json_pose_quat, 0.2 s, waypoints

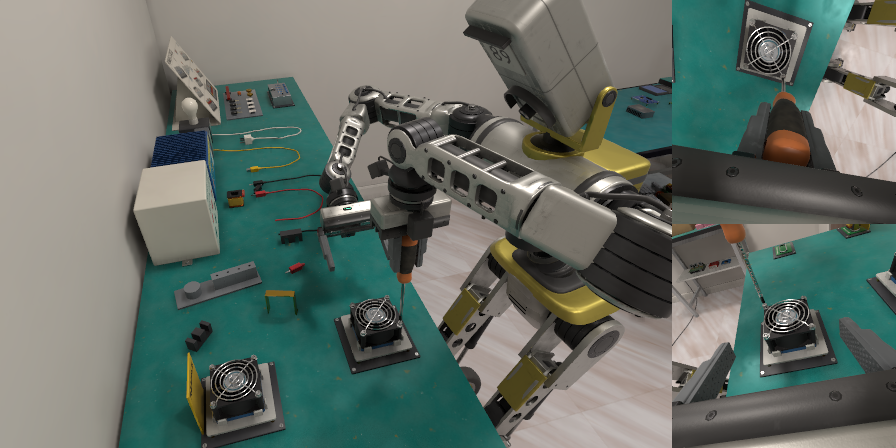R 382 -81 125, 11 92 -38, 99 -12 0, 110. L 363 60 226, 0 0 -100, -100 7 0, 29. Base. Camera 649 517 694, -28 -76 -59, -93 37 -3
{"right": {"position": [0.382, -0.081, 0.125], "rotation": [0.371, -0.622, -0.549, -0.417], "gripper": 0.110}, "left": {"position": [0.363, 0.060, 0.226], "rotation": [0.000, -0.682, 0.731, 0.002], "gripper": 0.029}, "base": [0.000, 0.000, 0.000]}

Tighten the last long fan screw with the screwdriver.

{"left": {"position": [0.362, 0.059, 0.226], "rotation": [0.003, -0.836, 0.548, -0.001], "gripper": 0.000}}
